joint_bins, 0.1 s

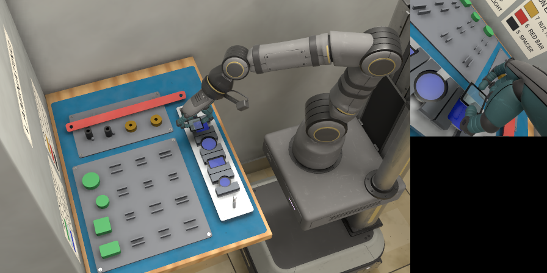R joints 24 -23 1 130 21 39 -36, 384 -86 866, 0 -3 -100, 100 0 0, 19, tips 14 17 91, 14 60 92, 6 36 55. Torso joints 338. Base. Camera 614 655 1980, -18 -52 -83, -94 33 0

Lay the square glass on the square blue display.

128 127 127 130 129 127 126 13 128 128 128 128 128 128 128 128 128 128 128 128 128
